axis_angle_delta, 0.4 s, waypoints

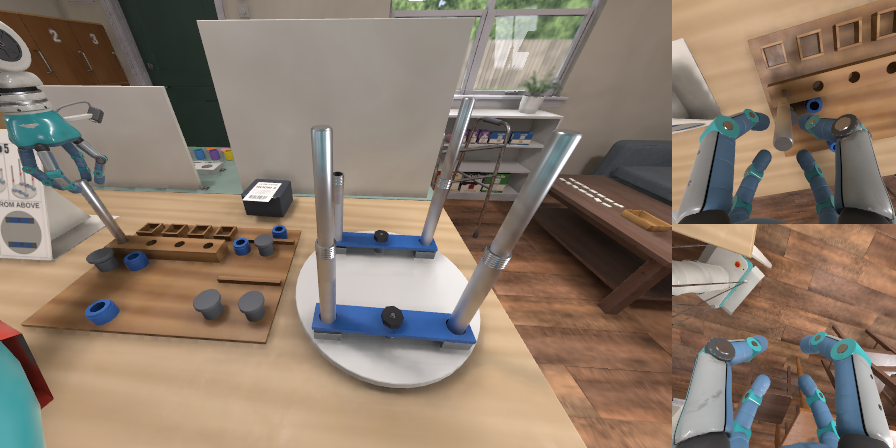R 296 -400 1186, 0 0 -100, 1 -100 0, 47, tips 0 -30 123, 29 0 123, 0 30 123, -30 0 123. L 230 696 977, 0 1 -100, 85 -52 0, 42, tips 0 27 123, 28 0 123, 0 -27 123, -27 0 123. Base. Head 32 36. Camera 150 46 1172, 69 43 -59, 53 -85 0

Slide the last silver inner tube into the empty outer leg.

right position: 0.0 0.0 0.0; gripper: 4.6; index: 0.0 0.0 0.0; middle: 0.0 0.0 0.0; ring: 0.0 0.0 0.0
left position: 0.1 0.0 -3.2; rotation: 0.77 -0.63 0.12 0.1; gripper: 4.2; thumb: 0.0 0.1 0.0; index: 0.0 0.0 0.0; middle: 0.0 0.1 0.0; ring: 0.0 0.0 0.0
base: 0.0 0.0 0.0
